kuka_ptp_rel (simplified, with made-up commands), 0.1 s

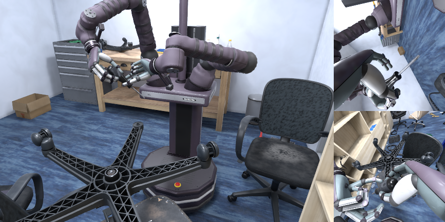R joints -46 31 -58 89 54 60 -7, 597 -100 1132, -24 72 -65, 94 1 -34, 26, tips 23 21 139, 25 65 141, 6 60 140, -9 36 58, -23 35 52. L joints 37 69 89 92 -21 66 -138, 580 -65 1106, 30 -86 -42, 94 33 0, 66, tips 15 -2 139, 23 -82 141, 6 -82 140, -9 -32 70, -22 -32 62. Torso joints 540. Camera 1365 404 1370, -86 -32 -41, -34 94 0

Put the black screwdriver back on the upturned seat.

R: GRIP(11.2)
L: GRIP(66.0)
